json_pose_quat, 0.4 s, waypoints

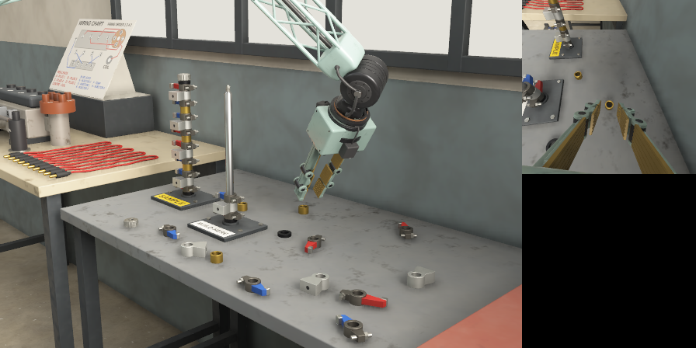R 807 -484 794, 14 55 -82, 96 -26 -1, 42. Camera -299 -1497 1227, 66 71 -26, 73 -68 -1
{"arm": {"position": [0.807, -0.484, 0.794], "rotation": [0.188, -0.760, -0.577, -0.234], "gripper": 0.042}}

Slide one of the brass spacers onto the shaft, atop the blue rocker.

{"arm": {"position": [0.816, -0.456, 0.753], "rotation": [0.181, -0.761, -0.576, -0.238]}}
